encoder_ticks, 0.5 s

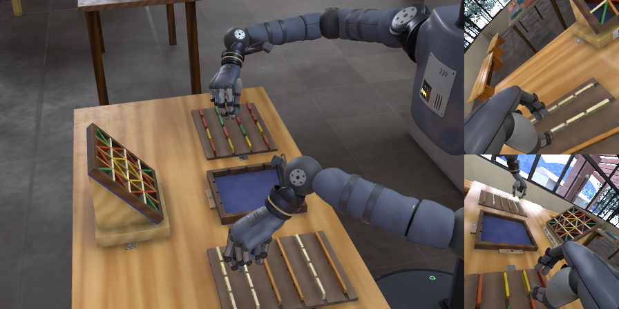R joints 52 68 -52 86 124 -60 -51, 540 -319 96, 0 34 -94, 57 77 28, 23, tips 15 28 124, 24 66 125, 6 67 125, -10 40 66, -22 39 59. L joints 64 49 -62 96 48 -72 47, 628 266 73, 0 0 -100, -100 -5 0, 24, tips 15 -27 124, 23 -66 125, 7 -67 125, -10 -40 66, -22 -39 59. Torso joints 622. Base. Camera 832 1222 929, -16 -84 -53, -98 20 -3
2634,2822,1461,3025,3455,1360,1473,23,15,28,124,24,66,125,6,67,125,-10,40,66,-22,39,59,2772,2608,1338,3136,2591,1231,2577,24,15,-27,124,23,-66,125,7,-67,125,-10,-40,66,-22,-39,59,622,0,0,2048

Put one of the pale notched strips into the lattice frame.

2634,2822,1461,3026,3454,1360,1473,24,15,28,124,24,66,125,6,67,125,-10,40,66,-21,39,60,2744,2603,1328,3126,2562,1258,2586,24,15,-28,124,23,-66,125,7,-67,125,-10,-40,66,-21,-39,60,622,0,0,2048
